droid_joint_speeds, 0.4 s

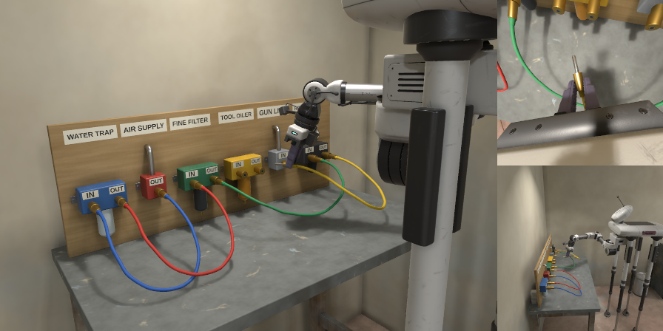R joints 81 100 -82 115 -81 72 12, 717 -135 198, 32 15 -94, 39 -92 -1, 14. Torso joints 637. Base. Camera -156 637 488, 79 -56 -24, -59 -81 -4

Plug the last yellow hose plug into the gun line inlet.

[0.04, 0.00, -0.18, -0.25, -0.19, -0.07, 0.39, 1.00, 0.000, 0.000, 0.000, 0.000]
